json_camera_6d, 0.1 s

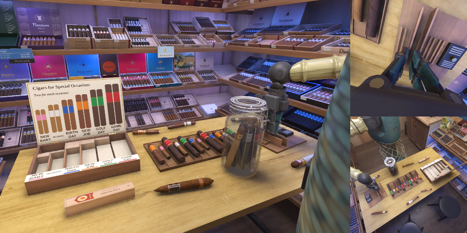R 404 48 910, -1 94 35, 86 -17 49, 14. Base. Camera 1189, 1 -93 -36
{"arm": {"position": [0.404, 0.048, 0.910], "rotation": [-0.517, -0.308, 0.799, 0.856, -0.174, 0.487], "gripper": 0.014}, "base": [0.000, 0.000, 0.000]}

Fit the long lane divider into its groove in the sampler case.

{"arm": {"position": [0.403, 0.053, 0.911], "rotation": [-0.517, -0.308, 0.799, 0.856, -0.175, 0.487], "gripper": 0.014}, "base": [0.000, 0.000, 0.000]}
